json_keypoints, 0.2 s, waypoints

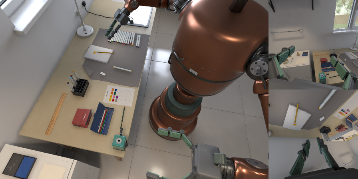R 361 -558 244, 76 -1 -66, 4 100 3, 30. L 615 254 515, 64 -75 -18, -76 -57 -32, 138. Camera 708 289 1027, -28 -42 -87, -83 55 0
{"right": {"points": [270.3, -556.4, 323.0, 359.8, -583.0, 243.6, 362.0, -533.0, 245.0]}, "left": {"points": [538.0, 343.9, 536.1, 555.0, 209.1, 489.5, 674.4, 299.1, 540.5]}}

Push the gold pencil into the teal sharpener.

{"right": {"points": [271.1, -553.3, 292.8, 345.6, -590.7, 202.9, 356.2, -541.9, 205.3]}, "left": {"points": [538.1, 343.8, 536.2, 555.1, 209.0, 489.6, 674.5, 298.9, 540.6]}}
